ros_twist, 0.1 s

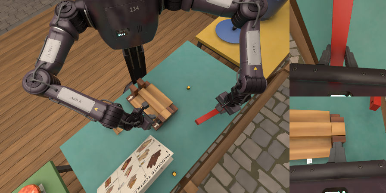R 481 13 176, -14 60 -78, 85 47 21, 0. L 516 398 106, 2 -2 -100, -97 -25 -2, 30. Base. Camera 663 -23 880, -40 2 -91, 23 97 -8

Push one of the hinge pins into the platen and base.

right_twist: {linear: {x: 0.008, y: 0.008, z: -0.004}, angular: {x: 0.00, y: 0.00, z: 0.00}}
right_gripper: {position: 0.000}
left_twist: {linear: {x: 0.007, y: 0.007, z: -0.007}, angular: {x: 0.00, y: 0.00, z: 0.00}}
left_gripper: {position: 0.000}
cmd_vel: {linear: {x: 0.004, y: 0.000}, angular: {z: 0.00}}
